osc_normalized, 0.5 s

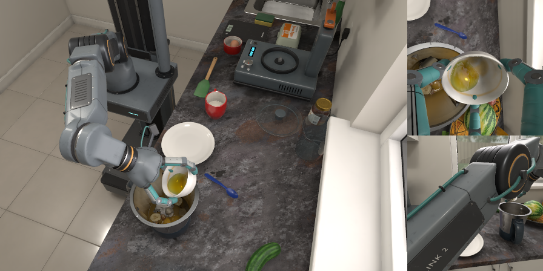R 533 485 258, -28 59 -76, 58 73 36, 83, tips 0 -51 146, 44 24 147, -41 23 146. Camera 828 656 916, -55 -19 -81, -33 94 0

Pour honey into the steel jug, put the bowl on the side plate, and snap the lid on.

[0.032, -0.054, -0.023, 0.442, 0.249, 0.007, 0.05, 0.000, 0.000, 0.000, 0.000, 0.000, 0.000, 0.000, 0.000, 0.000]
